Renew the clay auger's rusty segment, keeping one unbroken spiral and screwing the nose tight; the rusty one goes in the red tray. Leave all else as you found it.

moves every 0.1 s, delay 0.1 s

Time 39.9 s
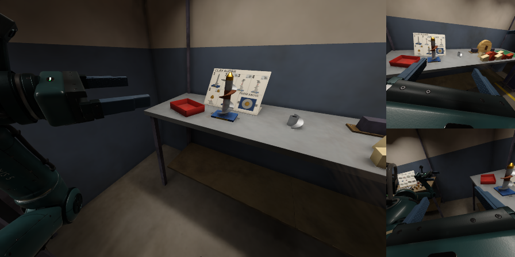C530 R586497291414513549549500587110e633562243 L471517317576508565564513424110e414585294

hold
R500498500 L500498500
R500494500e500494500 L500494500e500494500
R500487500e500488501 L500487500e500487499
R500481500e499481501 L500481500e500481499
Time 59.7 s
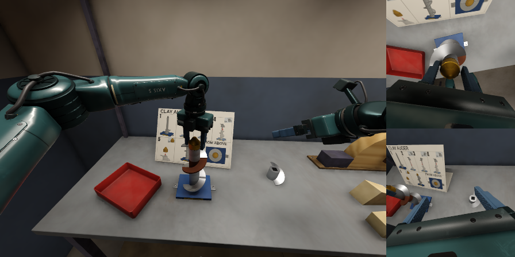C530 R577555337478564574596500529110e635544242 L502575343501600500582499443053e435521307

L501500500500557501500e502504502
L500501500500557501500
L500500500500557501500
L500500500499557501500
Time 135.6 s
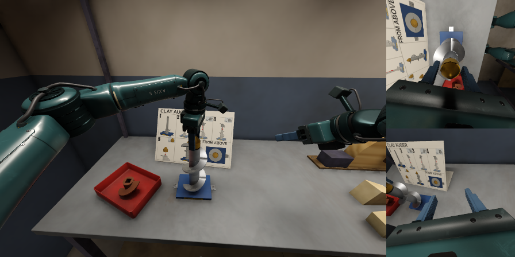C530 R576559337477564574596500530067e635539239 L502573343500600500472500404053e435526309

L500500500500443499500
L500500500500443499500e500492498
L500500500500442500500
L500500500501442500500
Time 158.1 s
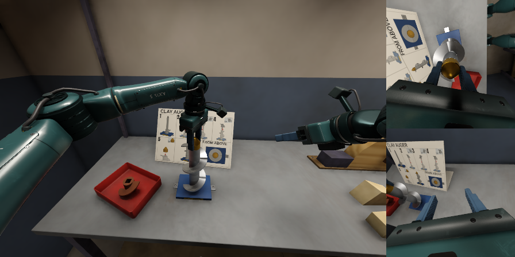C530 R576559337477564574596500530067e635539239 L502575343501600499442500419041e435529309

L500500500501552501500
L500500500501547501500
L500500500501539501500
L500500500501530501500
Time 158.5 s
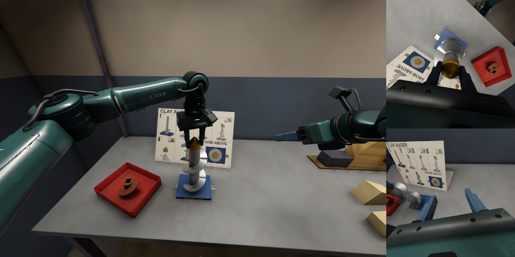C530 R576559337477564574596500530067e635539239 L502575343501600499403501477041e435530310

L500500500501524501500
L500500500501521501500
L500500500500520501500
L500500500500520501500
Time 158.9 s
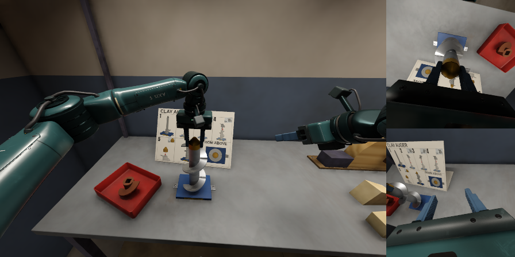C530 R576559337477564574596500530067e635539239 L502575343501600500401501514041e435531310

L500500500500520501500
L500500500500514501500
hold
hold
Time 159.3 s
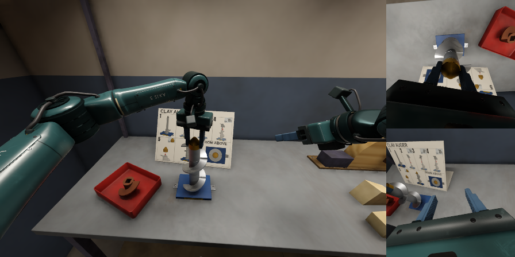C530 R576559337477564574596500530067e635539239 L502575343501600500406501535041e435531310

L500500499500503501525
hold
hold
L500500500501502500500
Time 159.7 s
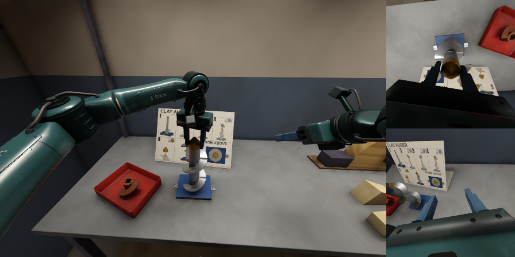C530 R576559337477564574596500530067e635539239 L502575343500600499407500537050e435531310

hold
hold
L500498500
L500488500
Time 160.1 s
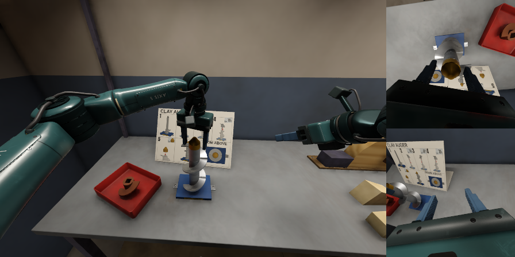C530 R576559337477564574596500530067e635539239 L502575343500600500408500538066e435531310

L500476500
L500466500
L499461499500500500514e505475494
L493460498503500500500e497473492
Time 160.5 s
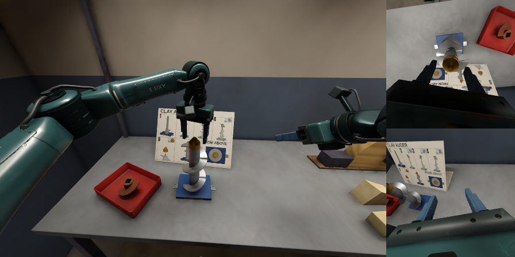C530 R576559337477564574596500530067e635539239 L502566343500600500408500538066e436527309

L484464498507500500500e484473489
L471477497511500499500e464478486
L461489496515500498500e450488484
L456495496517500498500e443497481
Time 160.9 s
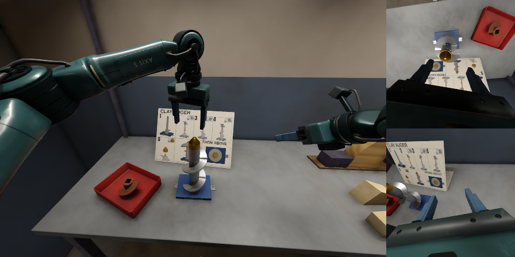C530 R576559337477564574596500530067e635539239 L495552342501600510408497538080e430516305

L456496496518500498500
L457496495518500499500
L458495495517500499500
L458495495516500499500
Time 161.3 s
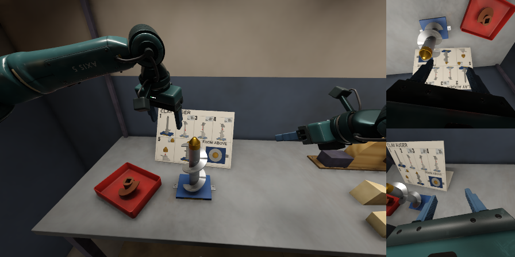C530 R576559337477564574595500530067e635539239 L477550340503594535408489537080e407516296

L461496496515500499500
L470496496512500499500
L481497497508500499500
L491499499504500500500
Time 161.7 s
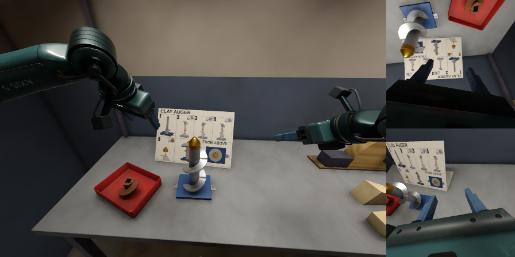C530 R576559337477564574595500530067e635539239 L461548338505584554407484533080e390521285

hold
hold
hold
hold
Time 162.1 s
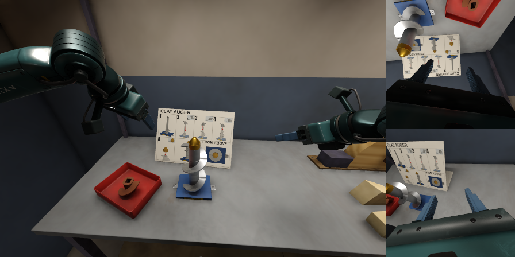C530 R576559337477564574596500530067e635539239 L459548338505582557407482533080e388522283

hold
hold
hold
hold
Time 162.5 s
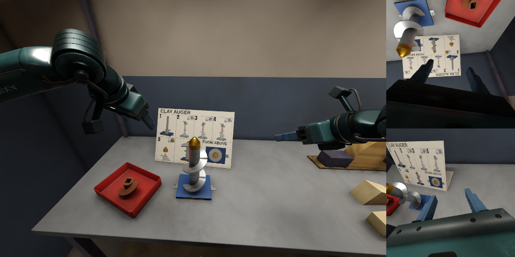C530 R576559337477564574596500530067e635539239 L459548338505582557407482533080e388522283

hold
hold
hold
hold
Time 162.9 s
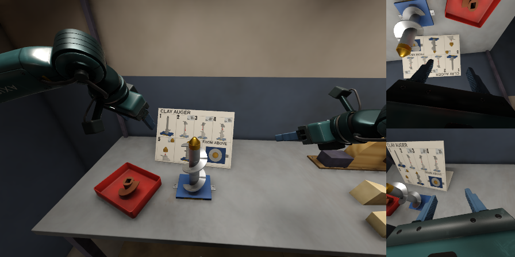C530 R576559337477564574596500530067e635539239 L459548338505582557407482533080e388522283

done
